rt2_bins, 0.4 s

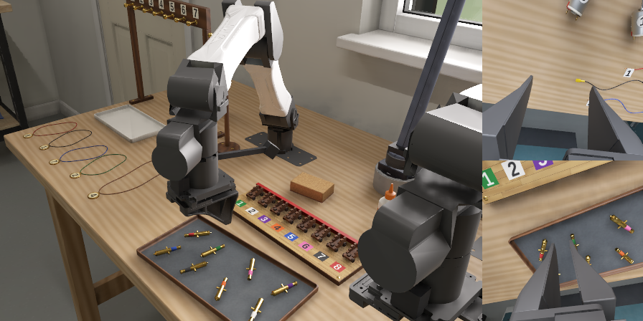R 400 -97 61, 1 -1 -100, 9 100 -1, 19. L 396 295 118, 0 2 -100, 0 100 2, 75. Camera 815 441 550, -56 -67 -49, -76 65 -1

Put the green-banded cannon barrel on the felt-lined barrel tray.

0 111 117 150 129 126 128 189 128 128 128 128 128 128 0
